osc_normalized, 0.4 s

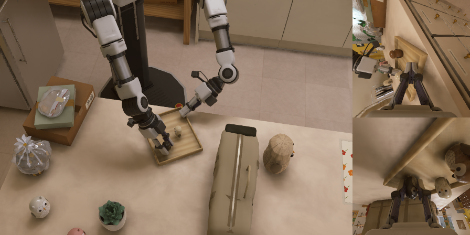R 749 -313 29, 44 25 -87, -49 87 0, 27. L 665 -179 33, -10 -84 -53, 4 53 -85, 0. Camera 1379 -713 1296, -46 32 -82, 57 82 0

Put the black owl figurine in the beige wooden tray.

[0.000, 0.001, -0.003, 0.004, -0.010, 0.002, -0.11, 0.001, 0.001, 0.000, 0.000, 0.000, 0.000, 1.00]
